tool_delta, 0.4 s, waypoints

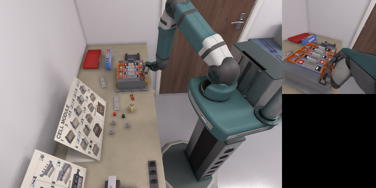R 1 811 941, -50 86 1, 1 0 100, 0, tips 18 35 106, 18 57 108, 6 44 67. Base. Camera 936, -1 74 67, 100 1 0

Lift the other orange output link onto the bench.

R502437494504500493499t500502499i500498499m500500500 B500500500
